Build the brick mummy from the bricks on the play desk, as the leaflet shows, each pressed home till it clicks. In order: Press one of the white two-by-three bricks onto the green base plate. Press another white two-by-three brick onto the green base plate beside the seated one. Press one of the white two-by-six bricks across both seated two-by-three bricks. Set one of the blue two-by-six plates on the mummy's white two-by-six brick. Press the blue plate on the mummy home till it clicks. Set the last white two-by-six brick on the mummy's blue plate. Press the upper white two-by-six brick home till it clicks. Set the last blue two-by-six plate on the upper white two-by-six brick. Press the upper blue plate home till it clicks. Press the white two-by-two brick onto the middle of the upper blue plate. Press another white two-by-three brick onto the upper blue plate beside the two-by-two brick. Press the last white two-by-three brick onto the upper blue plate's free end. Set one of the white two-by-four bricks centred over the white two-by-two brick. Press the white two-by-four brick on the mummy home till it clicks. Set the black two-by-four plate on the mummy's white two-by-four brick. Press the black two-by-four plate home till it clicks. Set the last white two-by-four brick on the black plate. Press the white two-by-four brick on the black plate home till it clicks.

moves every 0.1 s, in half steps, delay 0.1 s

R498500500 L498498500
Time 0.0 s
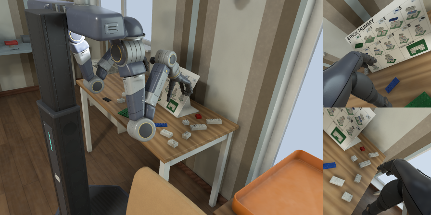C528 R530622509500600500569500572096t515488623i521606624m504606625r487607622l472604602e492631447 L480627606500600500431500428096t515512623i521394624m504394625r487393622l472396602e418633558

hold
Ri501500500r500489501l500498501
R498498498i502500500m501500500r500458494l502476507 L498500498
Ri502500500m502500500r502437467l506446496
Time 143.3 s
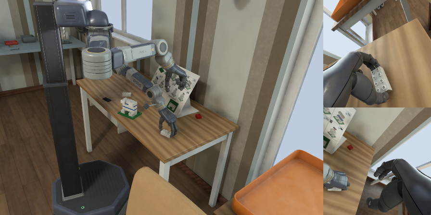C528 R527614513500600500587500548053t515513624i524581625m506581625r490540566l479539560e456564438 L523689531500600500419500559061t515491625i524415626m506415625r490460566l479461560e447618599

Lt501479497i499511499m500511498r500500497
Lt501478497i499514499m500514498r500500497l501499497
Lr500500497
Lt501477496i499513499r500500497l500500498
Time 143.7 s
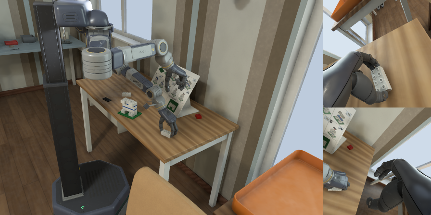C528 R527614513500600500587500548053t515513624i524581625m506581625r490540566l479539560e456564438 L523689531500600500419500559058t515489625i523416625m506416625r490460561l479460556e447618599

L498494502r500500497l500500498
L498474502
L496448502m500512497r500499498l500499498
L482420505
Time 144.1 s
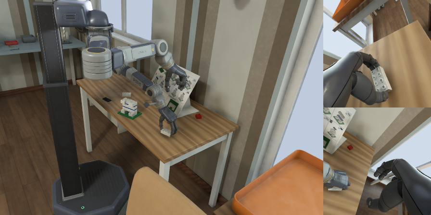C528 R527614513500600500587500548053t515513624i524581625m506581625r490540566l479539560e456564438 L523686531500600500419500559058t515489624i523416625m506416625r490460558l479460553e447618600

L465402512500498500500e488512539
L453394515500496500500r499499499l500499499
L447398517500496502500
R496498502 L451410517
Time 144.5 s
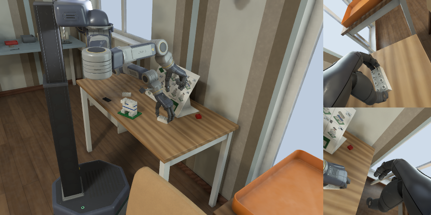C528 R527614513500600500587500548053t515513624i524581625m506581625r490540566l479539560e455564438 L516665534501600500418501557058t515489624i523416625m507416625r490459557l478459552e444621607

L459424514t502476497r500499499l500500499
L467444510
L475462509500498500500
L486480505
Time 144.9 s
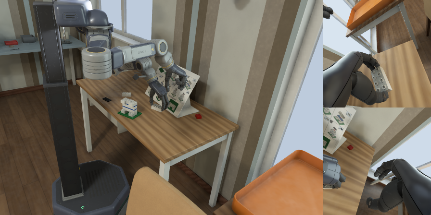C528 R527614513500600500587500548053t515513624i524581625m506581625r490540566l479539560e455564438 L508650536500600500417500556058t516490624i523416625m507416625r490458556l478458551e441623610

R498498502
hold
hold
B500501500
B498507500
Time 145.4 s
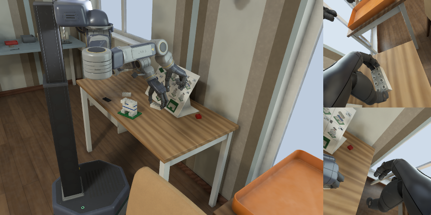C528 R527614513500600500587500548053t515513624i524581625m506581625r490540566l479539560e456564438 L507649537500600500417500556058t516490625i523416625m507416625r490458556l478458551e441623611

B496518500
L496498504500500500500 B492530500
B489541501
B487551501
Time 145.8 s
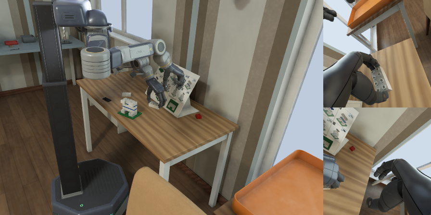C528 R523614518500600501588500548053t515513624i524581625m506581625r490540566l479539560e451564444 L504649541500600500417500556058t516490625i523416625m507416625r490458556l478458551e436623617

L494496506 B486557500
B485560500
B485560501
B486557501
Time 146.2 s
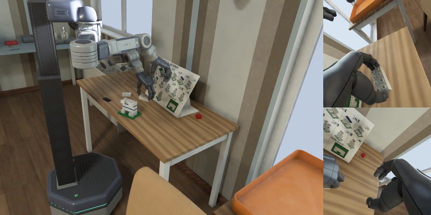C528 R507614539500600500587500549053t515513624i524581625m506581625r490540566l479539560e437564464 L488649563500600500417500556058t516490625i523416625m507416625r490458556l478458551e421623636

B487552500
B489544500
B492535500
L500500496 B495523501
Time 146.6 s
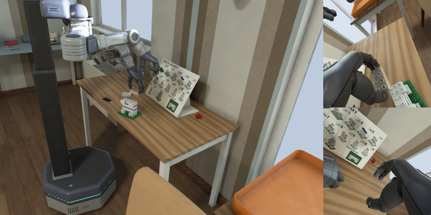C528 R493614558500600500587500549053t515513624i524581625m506581625r490540566l479539560e422564483 L473649582500600500417500556058t516490625i523416625m507416625r490458556l478458551e407623655

B497510500
hold
hold
hold
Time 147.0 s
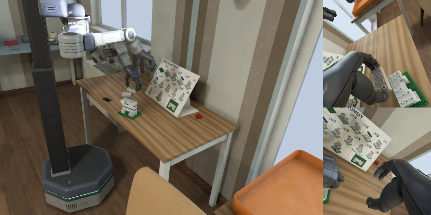C528 R489614564500600500587500549053t515513624i524581625m506581625r490540566l479539560e419564488 L470649587500600500417500556058t516490625i523416625m507417625r490458556l478458551e403623660

hold
hold
hold
hold
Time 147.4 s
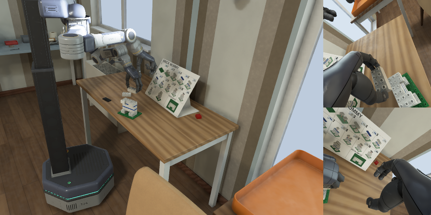C528 R490614563500600500587500549053t515513624i524581625m506581625r490540566l479539560e419564487 L470649586500600500417500556058t516490625i523416625m507417625r490458556l478458551e403623660

hold
hold
L488514503
L475530509
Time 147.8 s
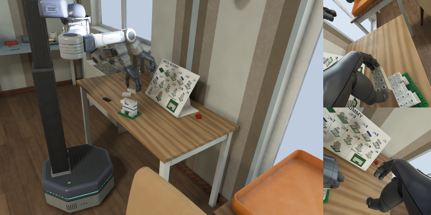C528 R490614563500600500587500549053t515513624i524581625m506581625r490540566l479539560e418564488 L470649586500600500417500556058t516490625i523416625m507416625r490458556l478458551e403623660

L467544510
L469550508
L480546505500498500500
L492534504
